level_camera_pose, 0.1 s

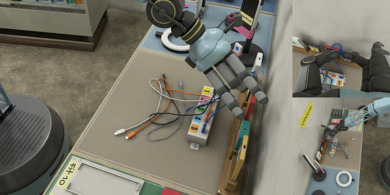R 248 522 534, 74 61 -29, -17 -24 -95, 5, tips 0 -16 159, 30 104 173, 0 12 161, -30 107 171. Camera 721, 0 73 68, 100 1 0
R562630384574561471483476405005t500500500i500500500m500500500r500500500

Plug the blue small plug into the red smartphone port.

R566630385578552466471483406000t500519487i500507495m500472480r500503498
